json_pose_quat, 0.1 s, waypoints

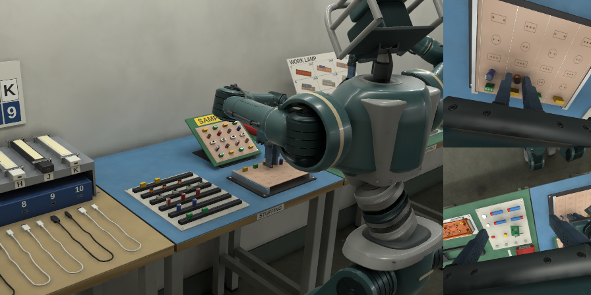R 311 -332 309, 0 0 -100, 0 100 0, 110. L 453 -88 41, 0 0 -100, 0 100 0, 20. Base. Camera -688 1099 732, 71 -60 -37, -64 -77 3
{"right": {"position": [0.311, -0.332, 0.309], "rotation": [0.000, 0.000, -1.000, 0.000], "gripper": 0.110}, "left": {"position": [0.453, -0.088, 0.041], "rotation": [0.001, 0.002, -1.000, -0.001], "gripper": 0.020}, "base": [0.000, 0.000, 0.000]}

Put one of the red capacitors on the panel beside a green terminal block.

{"right": {"position": [0.312, -0.332, 0.309]}, "left": {"position": [0.453, -0.074, 0.059], "rotation": [-0.004, 0.003, -1.000, -0.004], "gripper": 0.023}}
